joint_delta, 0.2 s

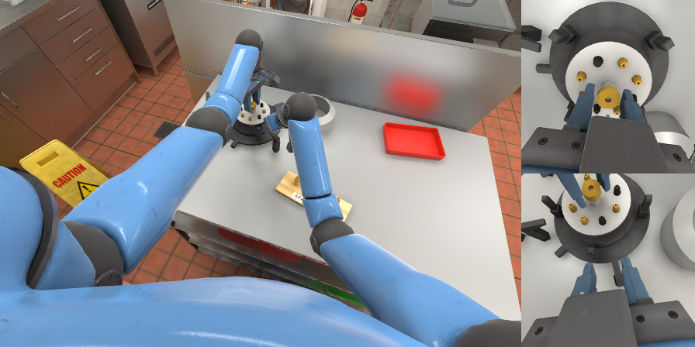R joints -26 30 93 7 -89 -10, 629 86 1025, 45 35 -82, 62 -78 0, 39. L joints -3 61 39 0 -100 67, 732 180 1007, 0 0 -100, 90 -44 0, 39. Torso joints 696. Base. Camera 97 14 1606, 50 11 -86, 21 -98 0

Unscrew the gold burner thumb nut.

L499501499499500225500 B500500500
